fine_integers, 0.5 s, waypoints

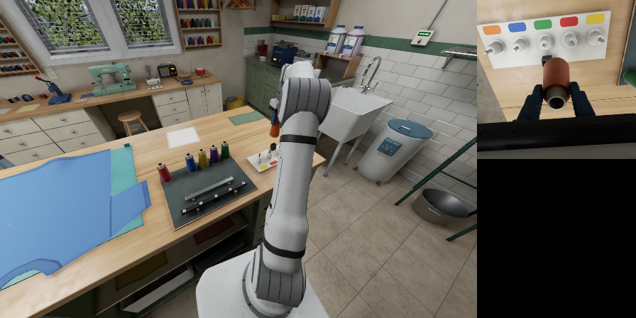R 610 -307 1122, 10 3 -99, -17 98 1, 39. Base. Camera 1 122 1531, 69 -25 -68, -34 -94 0
61049,-30697,112191,-2659,30275,258,3919,0,0,0

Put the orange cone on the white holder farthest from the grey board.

60797,-47653,108885,-2649,30279,190,3451,19,0,1
